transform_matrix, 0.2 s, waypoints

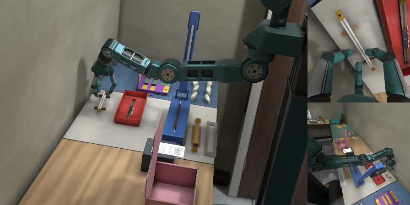R 713 -80 56, 0 0 -100, -59 80 0, 38, tips 0 -27 152, 24 14 152, -23 14 153. Base. Camera 238 1818 938, 11 -90 -42, -98 -17 11
matrix: -0.805 -0.594 -0.003 0.713 -0.594 0.805 0.002 -0.080 0.002 0.003 -1.000 0.056; gripper: 0.038; thumb: 0.000 -0.027 0.152; index: 0.024 0.014 0.152; middle: -0.023 0.014 0.153
base: 0.000 0.000 0.000

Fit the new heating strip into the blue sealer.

matrix: -0.805 -0.594 -0.004 0.713 -0.594 0.805 0.002 -0.080 0.002 0.004 -1.000 0.050; thumb: 0.000 -0.028 0.153; index: 0.023 0.013 0.152; middle: -0.024 0.014 0.152
